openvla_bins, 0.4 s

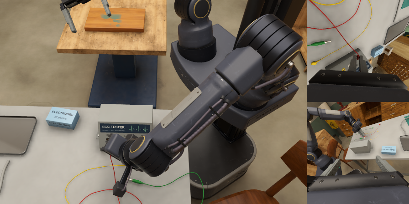R -192 -250 819, 37 93 -5, -92 38 15, 110. L -112 138 748, -47 13 87, -76 -55 -34, 8. Camera 761, 0 -61 -79

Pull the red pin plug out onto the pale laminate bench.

128 128 128 128 128 128 255 112 138 132 159 135 82 0
